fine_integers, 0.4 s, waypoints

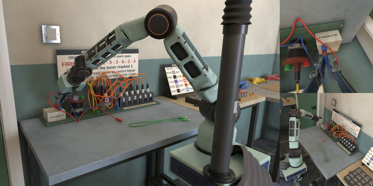R 629 376 114, 77 13 -62, -17 99 0, 11. Base. Camera -398 655 387, 79 -57 -23, -58 -81 2
62879,37604,11393,-1913,22352,909,1083,0,0,0

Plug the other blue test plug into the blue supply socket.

62593,37580,10652,-1914,22355,911,8,1,-1,0
